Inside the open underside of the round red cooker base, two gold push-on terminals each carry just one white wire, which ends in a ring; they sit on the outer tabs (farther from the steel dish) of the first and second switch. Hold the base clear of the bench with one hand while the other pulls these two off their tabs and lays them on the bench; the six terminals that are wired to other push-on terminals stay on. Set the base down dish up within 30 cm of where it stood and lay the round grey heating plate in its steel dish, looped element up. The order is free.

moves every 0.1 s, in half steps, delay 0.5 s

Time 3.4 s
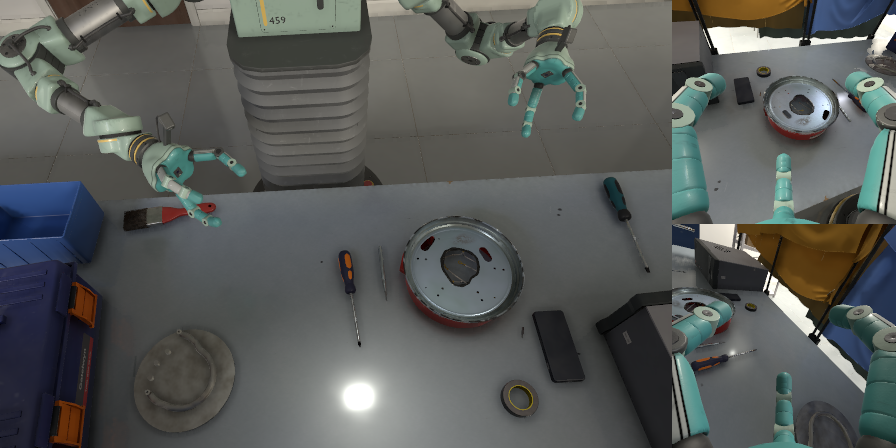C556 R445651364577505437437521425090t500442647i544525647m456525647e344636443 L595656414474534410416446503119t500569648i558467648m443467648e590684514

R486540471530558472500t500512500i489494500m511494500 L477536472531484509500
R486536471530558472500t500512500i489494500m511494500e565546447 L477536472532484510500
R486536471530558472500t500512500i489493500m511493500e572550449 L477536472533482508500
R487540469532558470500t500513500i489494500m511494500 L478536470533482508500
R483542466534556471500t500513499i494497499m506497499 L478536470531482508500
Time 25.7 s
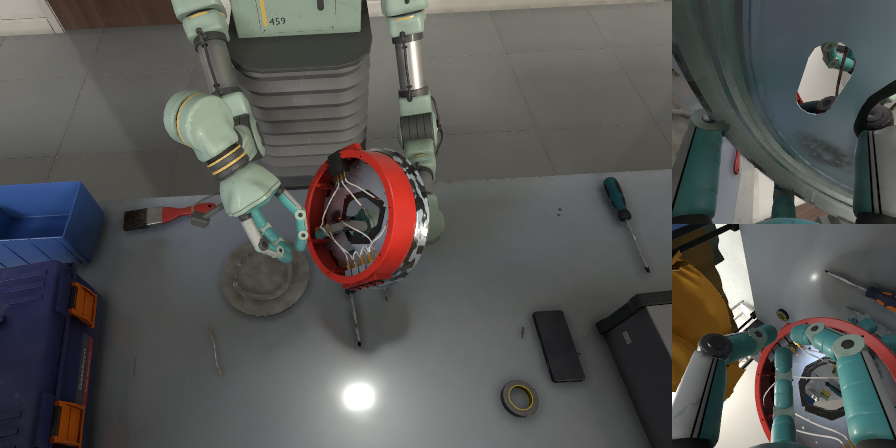C556 R482652343552570451536535587016t500484647i514508646m486508646e451666416 L487679362407475473530407481019t500522638i513491639m487492638e545696448

hold
R501506504
R506518506e503512509
R514536509501500498500e499524516
R520548508e494532519 Lt500477492i481525481
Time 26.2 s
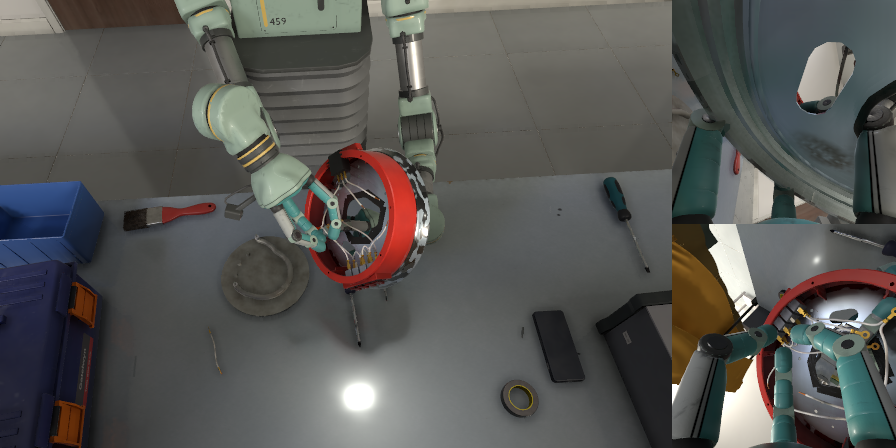C556 R491651345555569453539529587016t500484647i514508646m486508646e454665417 L487679362407475473530407481019t500522638i513491639m487492638e545696448

R522550509e495532522
R523544507e498526518
R519532506e500516513
R517522505e500510508
R511512504e497504501
